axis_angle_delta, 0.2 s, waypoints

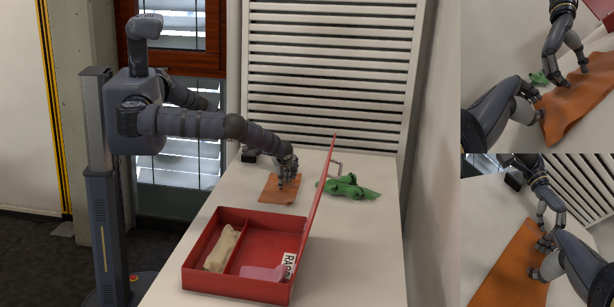R 583 85 826, 1 6 -100, 20 98 6, 44, tips 15 17 124, 21 76 125, 3 76 126, -13 77 122, -28 79 109. L 616 191 825, 48 -35 -81, -69 42 -59, 18, tips 15 -30 124, 21 -63 125, 4 -63 125, -12 -64 121, -28 -66 109. Base. Camera 482 -1881 1747, -5 92 -38, 100 6 0

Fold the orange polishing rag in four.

right position: 0.1 0.2 -0.5; rotation: -1.00 0.00 0.00 1.1; gripper: 4.4; thumb: 0.0 -0.1 0.0; index: 0.0 0.0 0.0; middle: 0.0 0.0 0.0; ring: 0.0 0.0 0.0; little: 0.0 0.0 0.0
left position: 0.0 0.0 -0.1; gripper: 2.3; thumb: -0.1 0.5 0.1; index: 0.0 0.0 0.0; middle: 0.0 0.0 0.0; ring: 0.0 0.0 0.0; little: 0.0 0.0 0.0
base: 0.0 0.0 0.0
